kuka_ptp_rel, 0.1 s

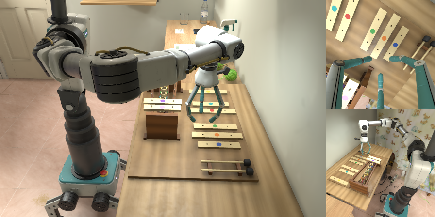R joints 116 50 -107 95 -77 86 -47, 556 -210 131, -1 2 -100, -1 -100 -2, 57, tips 0 -35 200, 30 17 200, -30 18 200. Torso joints 251. Base. Camera 433 -977 699, -2 82 -57, 100 3 0

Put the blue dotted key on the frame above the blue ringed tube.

PTP_REL {A1 -1.77, A2 -0.88, A3 -0.20, A4 -3.26, A5 -0.71, A6 -1.08, A7 -2.30}
